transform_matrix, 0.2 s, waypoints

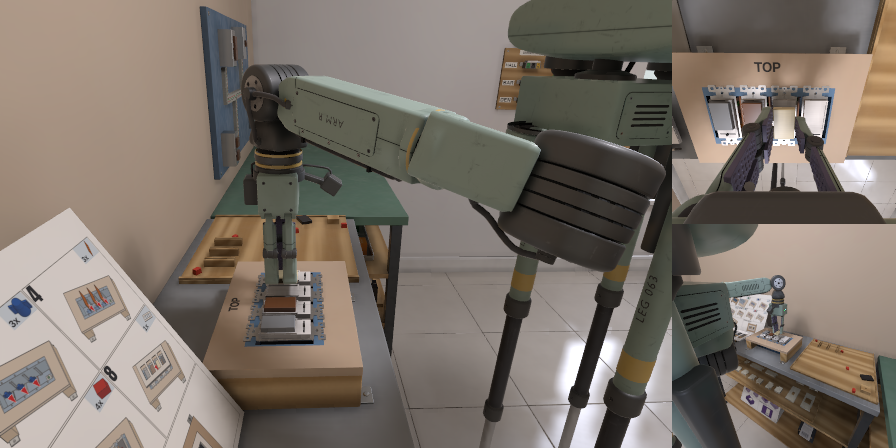R 640 -10 115, 0 0 -100, -18 -98 0, 27. Base. Camera 700 553 405, -23 -90 -37, -97 23 2
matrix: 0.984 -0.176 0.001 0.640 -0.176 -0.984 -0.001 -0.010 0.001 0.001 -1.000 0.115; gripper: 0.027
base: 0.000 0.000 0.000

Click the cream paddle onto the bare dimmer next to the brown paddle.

matrix: 0.984 -0.176 0.001 0.641 -0.176 -0.984 -0.001 -0.010 0.001 0.001 -1.000 0.105; gripper: 0.020
